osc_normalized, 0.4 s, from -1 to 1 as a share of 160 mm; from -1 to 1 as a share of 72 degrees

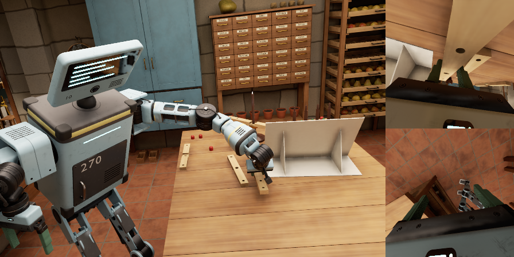R 313 -394 1027, 0 0 -100, -94 -34 0, 110. L 551 489 854, -37 53 -76, -80 -59 -2, 36. Base. Camera 1097 -589 1567, -60 71 -36, 79 61 -11

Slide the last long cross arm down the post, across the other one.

[0.000, 0.000, 0.000, 0.000, 0.000, 0.000, -1.00, 0.001, -0.002, 0.181, 0.000, 0.000, 0.000, 0.53, 0.000, 0.000, 0.000]
